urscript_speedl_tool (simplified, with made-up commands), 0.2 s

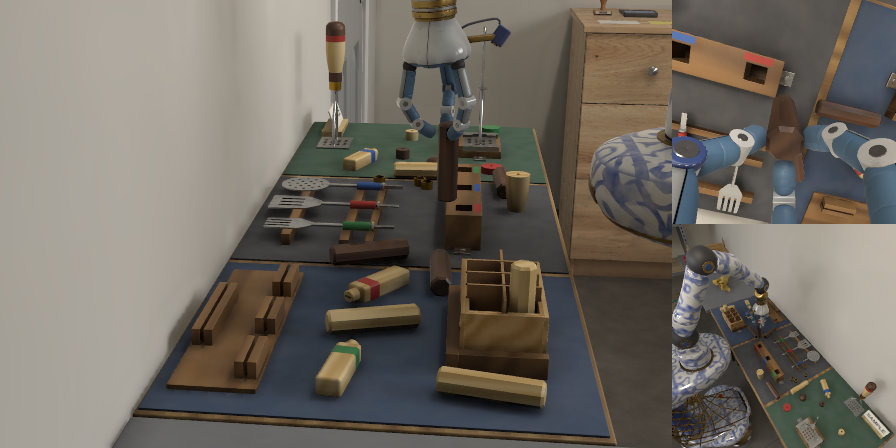R 145 329 1411, 9 100 1, -36 4 -93, 26, tips 0 -23 146, 20 13 146, -14 8 144. Base. Camera 512, 0 32 95, 100 0 0

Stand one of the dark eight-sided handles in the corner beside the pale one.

speedl(in_tool([0.095, 0.220, -0.020, 0.00, 0.03, 0.11]), a=5)
rq_move(236)
set_thumb([0.000, 0.000, 0.000])
set_index([0.000, 0.000, 0.000])
set_middle([0.000, 0.000, 0.000])
set_base([0.000, 0.000, 0.00])
